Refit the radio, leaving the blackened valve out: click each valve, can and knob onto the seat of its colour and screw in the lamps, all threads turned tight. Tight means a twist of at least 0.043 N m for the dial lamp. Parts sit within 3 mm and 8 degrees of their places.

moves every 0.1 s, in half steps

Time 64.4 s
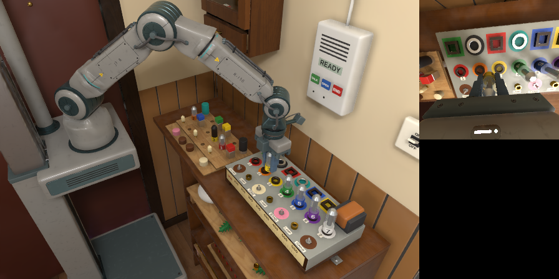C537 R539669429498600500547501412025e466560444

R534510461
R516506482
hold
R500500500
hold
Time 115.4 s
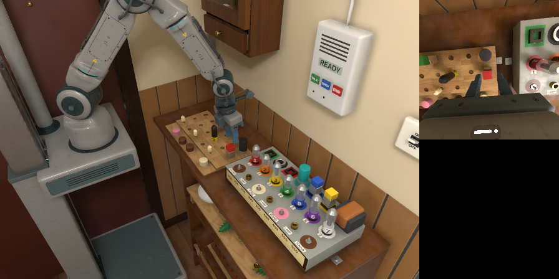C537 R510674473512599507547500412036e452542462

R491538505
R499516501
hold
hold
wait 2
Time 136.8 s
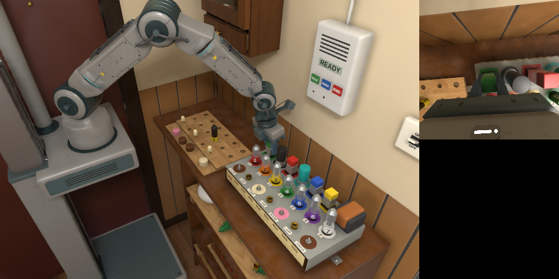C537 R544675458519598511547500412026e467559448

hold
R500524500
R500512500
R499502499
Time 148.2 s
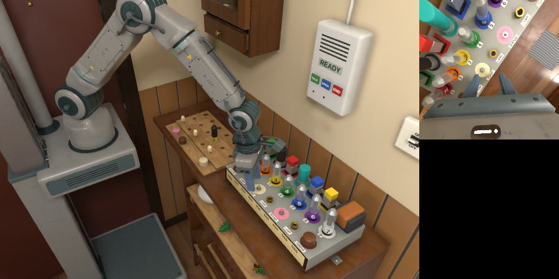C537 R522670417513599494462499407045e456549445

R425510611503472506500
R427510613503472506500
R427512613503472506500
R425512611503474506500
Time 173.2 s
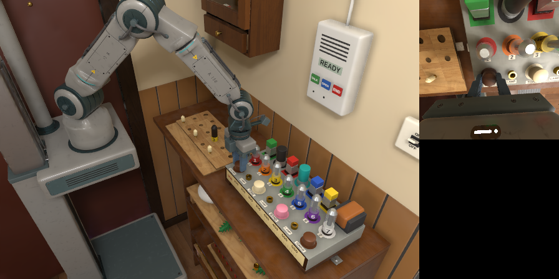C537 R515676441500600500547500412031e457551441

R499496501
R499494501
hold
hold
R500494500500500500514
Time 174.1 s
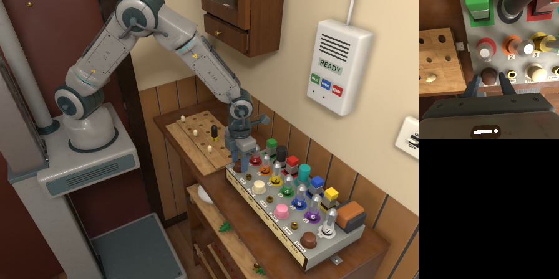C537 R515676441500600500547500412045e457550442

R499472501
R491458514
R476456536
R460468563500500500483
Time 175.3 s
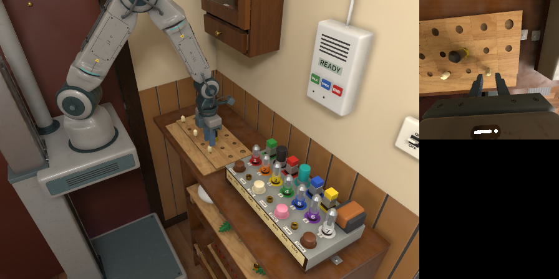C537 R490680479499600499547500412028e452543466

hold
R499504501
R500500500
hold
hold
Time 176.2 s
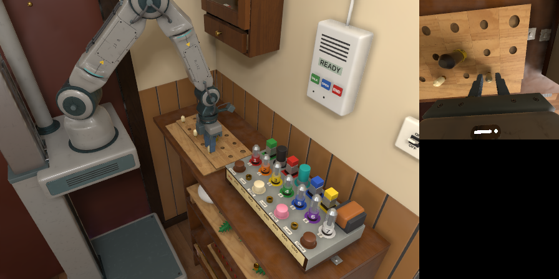C537 R490688480499600500547500412028e458547468

R499516499
hold
R500500500
R499500501500500500495
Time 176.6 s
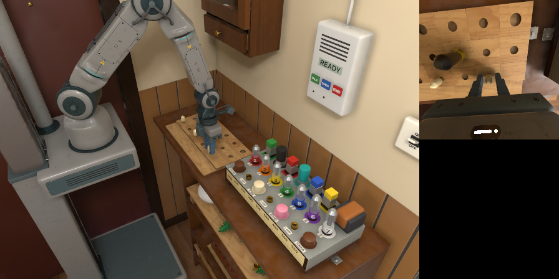C537 R490690480499600500547500412028e459549468

hold
R500500500
R500500500500500500495
hold
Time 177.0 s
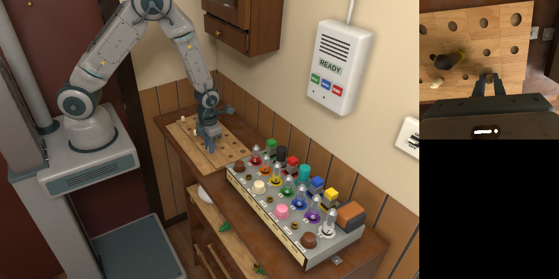C537 R490690480499600500547500412018e459549468

R500500500500500500495
hold
R500500500500500500495
hold
R500500500500500500495
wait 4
R499500499
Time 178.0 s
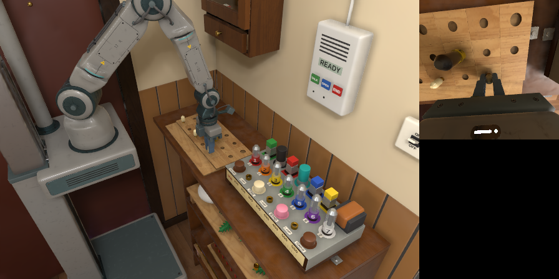C537 R490690480499600500547500412015e459549468

hold
hold
hold
R500480500
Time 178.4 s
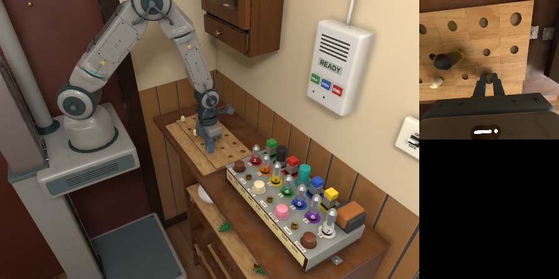C537 R490689480499600500547500412015e459549468

R500456497500498500500
R508426485500486500500
R519408464500474500500
R535414438500460500500
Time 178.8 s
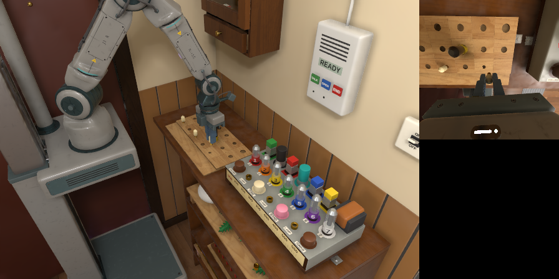C537 R493673474499600500559500419015e449540462

R548434416500448500500
R557456402500442500500e487504417
R560472394500440500500
R560484391500440500500
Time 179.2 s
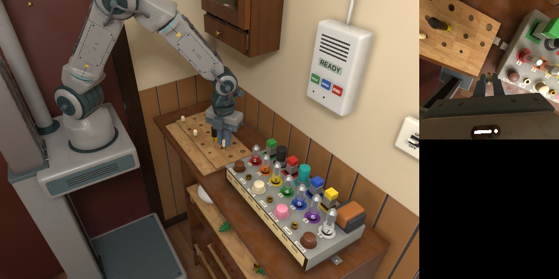C537 R505664453499600500587501452015e445540445

R562490392500440500500
R563496394500440500500
R562498392500440500500
R562498392499440499500
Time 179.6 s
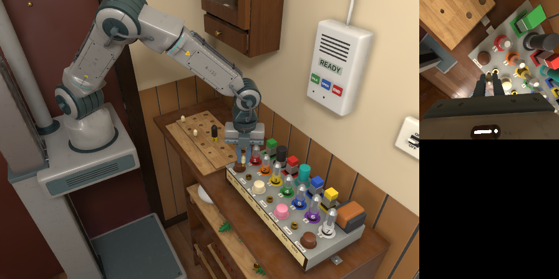C537 R519663430499600501600502494015e449549429

R562496392499440499500
R562498392499440499500
R562500392500442500500
R563502394500442500500
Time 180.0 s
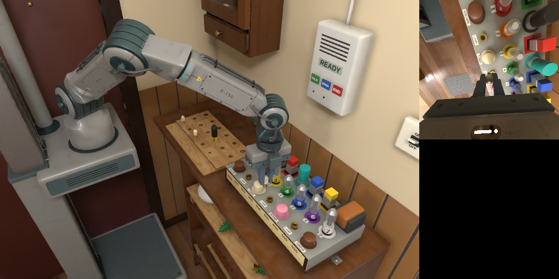C537 R530662409499600500595501532015e453562415

R563504394499440499500
R561512395499440499500
R557520402500442497500
R543528431499452499500
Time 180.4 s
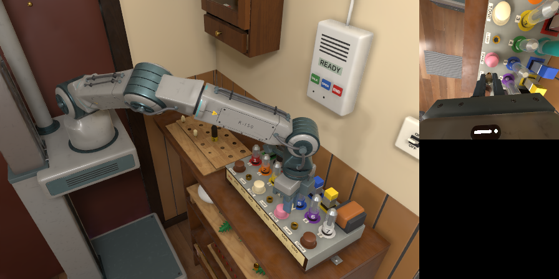C537 R544666385499600501569500572015e461583408

R524528461499466499500
R510516488499482499500
R503506497
hold
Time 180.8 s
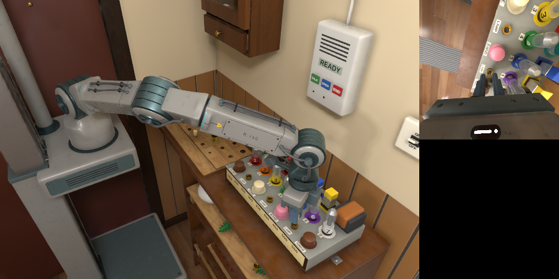C537 R546669382499600500560500580015e465591407

hold
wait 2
R501498501
hold
R501498501500498500500
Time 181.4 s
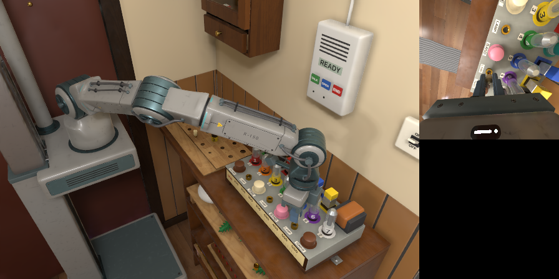C537 R547669382499600500560500580015e465591408

hold
R500500500
hold
R500504500
R500512500
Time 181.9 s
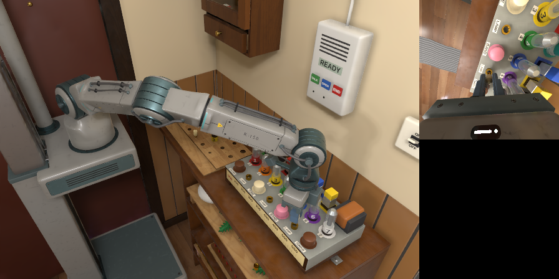C537 R547670382499600500559500580015e465591408

R500516500
R500516500
R500510500500526500500
R501504501500570500500
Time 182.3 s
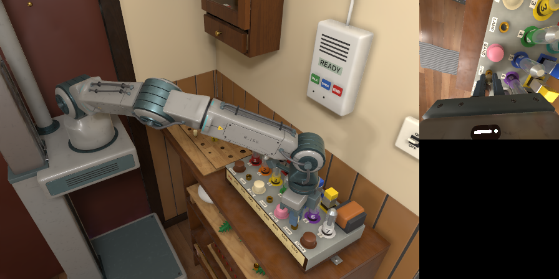C537 R547672382500600500570500571015e465592408

R503504500500602500500e505500506
R503504500500612500500
R501504499500614500500
R501504499500614500500
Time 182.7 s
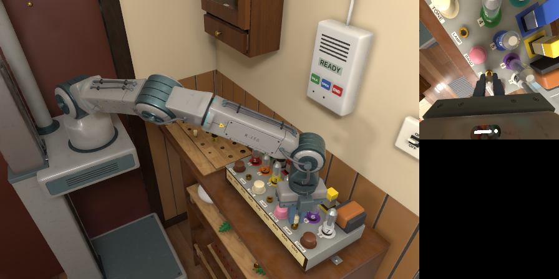C537 R547672382499600500600501497015e466592410

R501504499500616500500
R500504500500616500500
R500504500500614500500
R500504500500614500500
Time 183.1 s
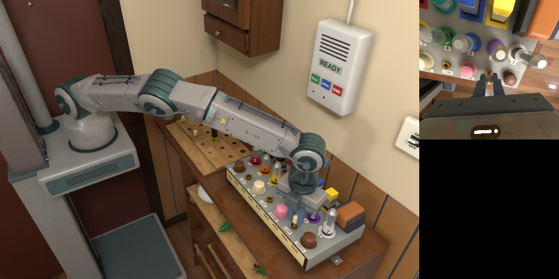C537 R547672382499600500564501423015e468590413

R500504500500614500500
R500504500500614500500
R500504500500616500500
R500504500500616500500e505500509
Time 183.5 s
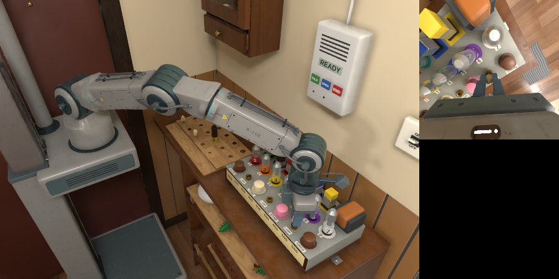C537 R547672382499600500495500400015e470589416

R500504500500614500500
R500504500500614500500
R500504500500614500500
R501504501500614500500
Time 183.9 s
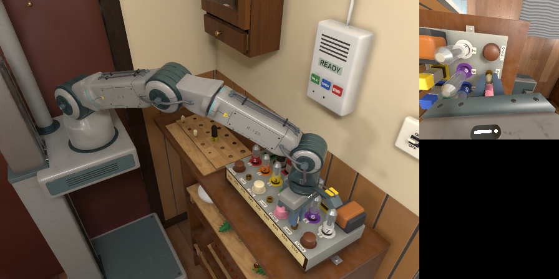C537 R547673382499600501416500446015e471589418

R501504501500616500500
R501504501500616500500
R501502501499614499500
R501502501500614500500
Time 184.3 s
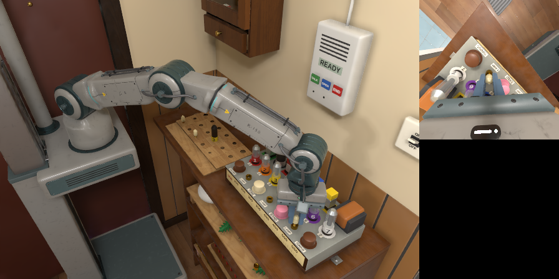C537 R547673382499600500404499528015e473588422

R501502501500614500500
R501502501500614500500
R501502501500614500500
R501502501500614500500
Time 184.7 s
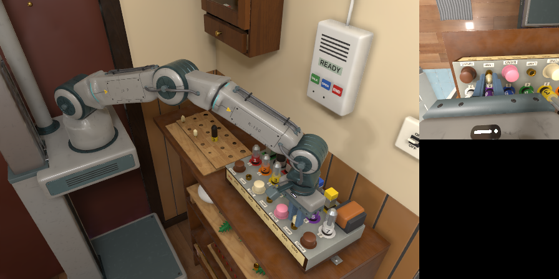C537 R547673382499600501457499590015e475589425

R503502500500612500500e504504507
R503502500500612500500
R503502500500588500500
R503502500499544499500
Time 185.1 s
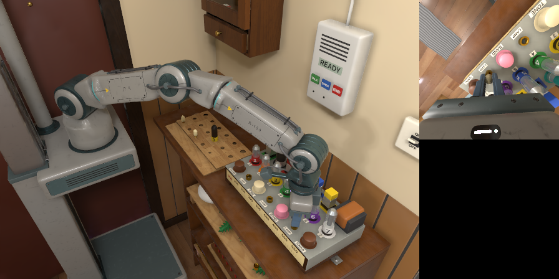C537 R547673382499600501523500597015e476589427

hold
hold
R503502500500500500513
hold
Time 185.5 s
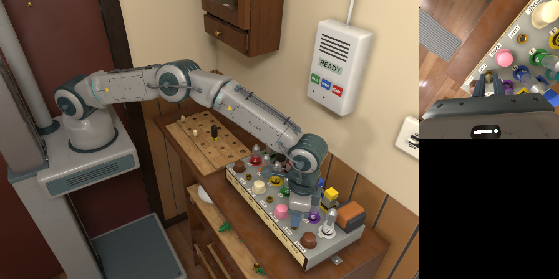C537 R547673382499600500528500596028e476589428

hold
hold
R499498499500490500500
R499498499500452500500
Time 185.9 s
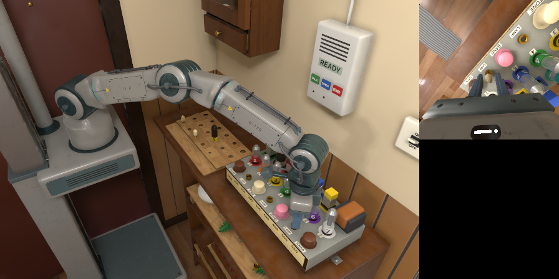C537 R547673382499600500521500598028e476589428

R499500501500410500500
R499500501500390500500
R500498500500386500500
R500498500500386500500
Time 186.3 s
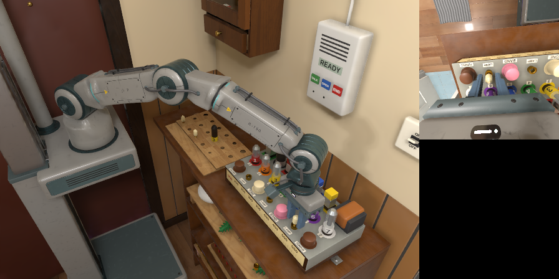C537 R547673382499600500453499588028e475588425

R500498500500386500500
R500500500500386500500
R500500500500386500500
R500500500500386500500
